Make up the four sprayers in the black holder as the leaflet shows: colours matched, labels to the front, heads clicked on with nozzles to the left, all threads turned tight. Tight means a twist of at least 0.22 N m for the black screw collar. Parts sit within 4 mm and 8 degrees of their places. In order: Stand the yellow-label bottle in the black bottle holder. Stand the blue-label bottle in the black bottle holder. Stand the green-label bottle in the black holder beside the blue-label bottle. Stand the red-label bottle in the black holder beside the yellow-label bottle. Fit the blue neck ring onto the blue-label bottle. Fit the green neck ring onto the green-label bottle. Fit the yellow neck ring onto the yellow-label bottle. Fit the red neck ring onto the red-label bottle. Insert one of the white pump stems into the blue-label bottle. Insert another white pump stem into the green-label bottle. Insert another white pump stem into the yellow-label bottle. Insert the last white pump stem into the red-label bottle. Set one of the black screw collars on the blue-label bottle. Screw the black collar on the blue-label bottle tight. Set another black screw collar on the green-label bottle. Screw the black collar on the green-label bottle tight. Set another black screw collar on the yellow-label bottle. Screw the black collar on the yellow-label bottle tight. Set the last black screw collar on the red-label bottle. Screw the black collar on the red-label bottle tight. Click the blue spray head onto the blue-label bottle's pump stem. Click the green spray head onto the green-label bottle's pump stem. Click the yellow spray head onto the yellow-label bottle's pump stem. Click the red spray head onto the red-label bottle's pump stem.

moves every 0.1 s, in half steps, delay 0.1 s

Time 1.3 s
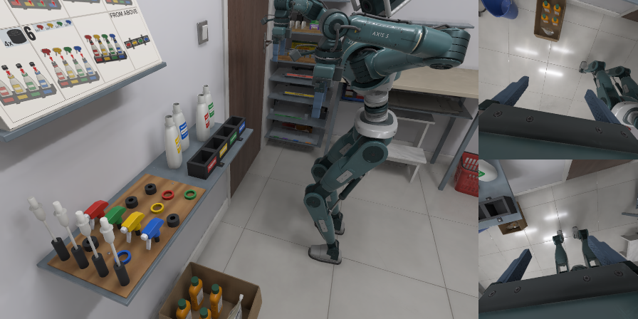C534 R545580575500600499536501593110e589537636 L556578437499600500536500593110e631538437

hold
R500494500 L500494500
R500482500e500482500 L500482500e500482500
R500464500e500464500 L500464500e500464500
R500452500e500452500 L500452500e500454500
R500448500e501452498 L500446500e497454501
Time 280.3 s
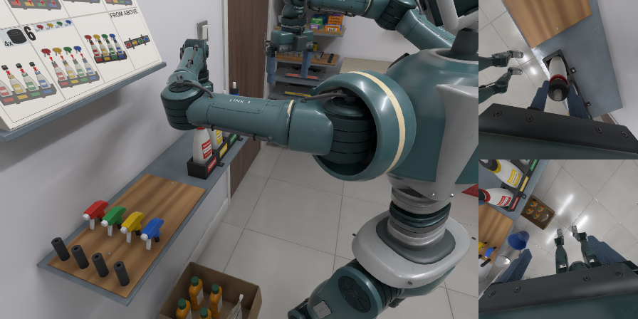C534 R535563451500600499588501548110e608520470 L469601460500600501459499591034e473554385

L500504500496614498500
L501504498496614498500e500496500
L502504496496614498500
L502504496496616498500
L499504497496614498500
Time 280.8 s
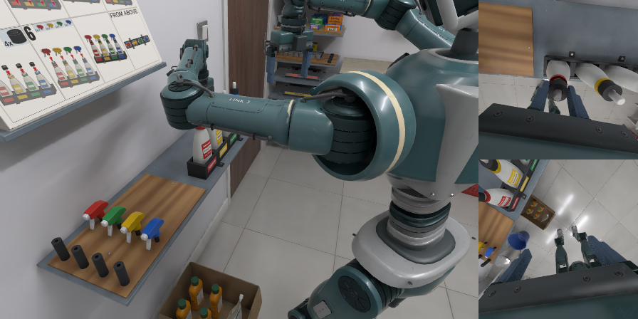C534 R535563451500600499588501548110e608520470 L469601460500600501557499582034e473554385

L499504497496614500500e500492504
L499504497496614500500
L499504497496614500500
L498504499496614498500
L498504499496614498500
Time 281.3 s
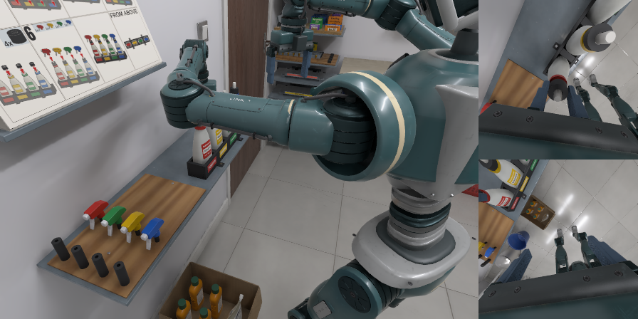C534 R535563451500600499588501548110e608520470 L469601460500600501600500493034e473553385

L500504500496614498500e502498501
L501504498497614501500
L501504498498616499500
L499504497496616498500
L499504497496614498500e499492502
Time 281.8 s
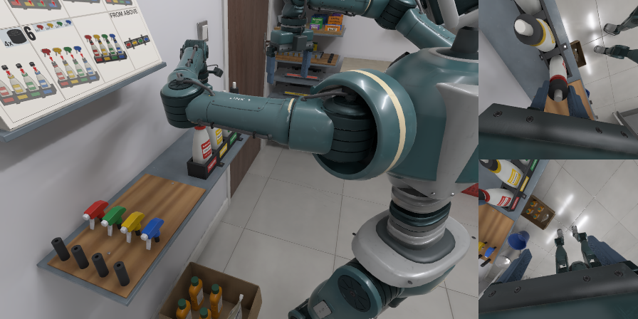C534 R535563451500600499588501548110e608519470 L469601460500600501545501411034e473553385

L501504498496614498500
L499504497496614498500
L499504497496614500500
L499504497496614500500
L499504497496614500500
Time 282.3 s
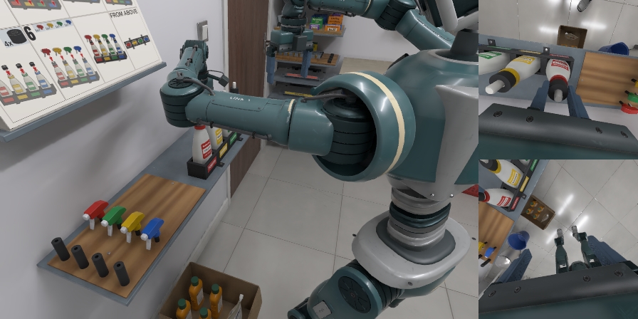C534 R535563451500600499588501548110e608520470 L469601460500600501447501415034e473553385

L498504499496608500500e501496503
L498502499496570500500
hold
L500502500497504501500
hold
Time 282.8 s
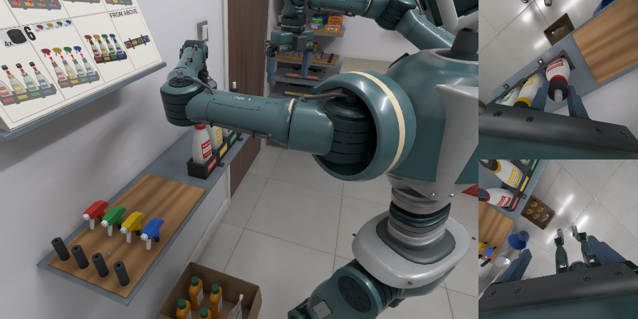C534 R535563451500600499588501548110e608520470 L469601460500600500408500462034e473552385

L498502499497500501510
L499502497499496502509
L500502500499486502500
L500500500500450500500
L500500500500412500500
L500500500502392501500e499496502
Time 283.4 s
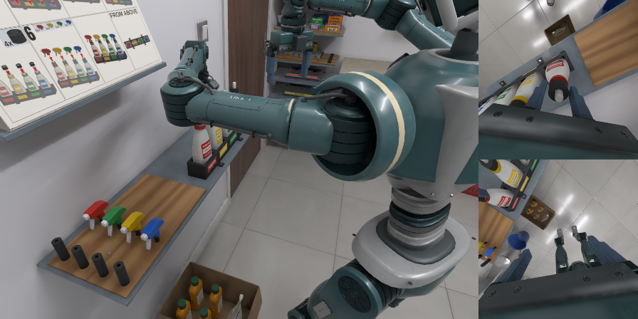C534 R535563451500600499588501548110e608520470 L469602460500600500414500448043e473552385

L500500500502390501500
L500498500502388501500
L502500501500388500500
L502500501500388500500
L500500500502390501500e498496499
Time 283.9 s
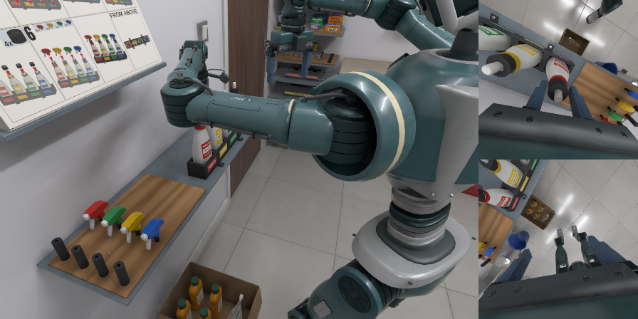C534 R535563451500600499588501548110e608520470 L469602460501600499506499400043e473553386

L498500499502390501500
L500500500502390501500
L502500501500390500500
L500500500500388500500
L500500500502388501500e498496499
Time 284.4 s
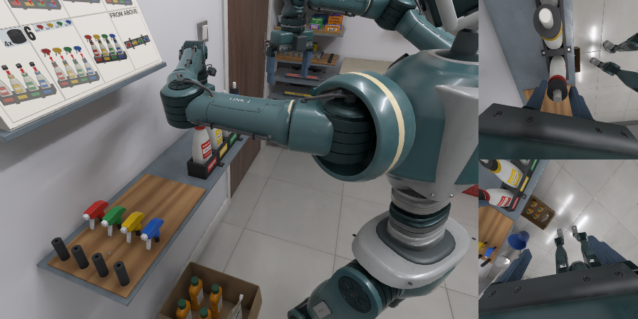C534 R535563451500600499588501548110e608520470 L469602460501600500582499443043e473553385

L500500500502388501500
L500500500502390501500
L500500500502390501500
L500500500500388500500
L500500500500388500500e501500498
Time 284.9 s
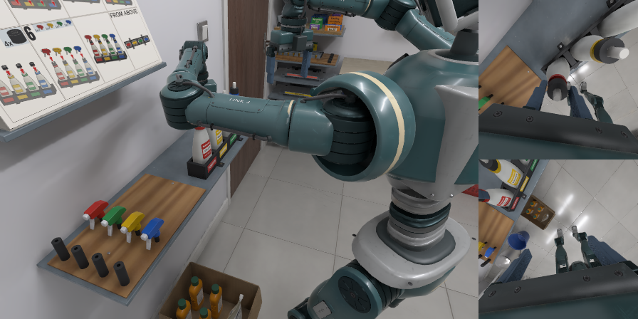C534 R535563451500600499588501548110e608520470 L469602460501600501592499538043e473554384

L500500500502390501500
L500500500502390501500
L500502500502388501500
L499500502502388501500e500496500
L500500500502388501500
